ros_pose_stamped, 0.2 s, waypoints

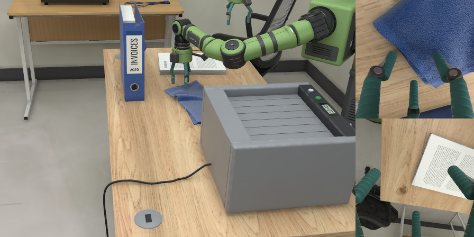R 474 54 225, 0 0 -100, 0 100 0, 102. L 524 372 31, -9 6 -99, -85 52 10, 62. Camera -484 1851 839, 50 -72 -48, -81 -58 4
right_pose: {position: {x: 0.4739, y: 0.0538, z: 0.2253}, orientation: {x: 0.000, y: 1.000, z: 0.000, w: 0.000}}
right_gripper: {position: 0.1019}
left_pose: {position: {x: 0.5244, y: 0.3721, z: 0.0307}, orientation: {x: 0.486, y: -0.872, z: -0.046, w: 0.024}}
left_gripper: {position: 0.0616}

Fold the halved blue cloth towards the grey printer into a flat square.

right_pose: {position: {x: 0.4739, y: 0.0536, z: 0.2253}, orientation: {x: 0.000, y: 1.000, z: 0.000, w: 0.000}}
left_pose: {position: {x: 0.5296, y: 0.4025, z: 0.0726}, orientation: {x: 0.439, y: -0.899, z: -0.010, w: 0.004}}
left_gripper: {position: 0.0379}
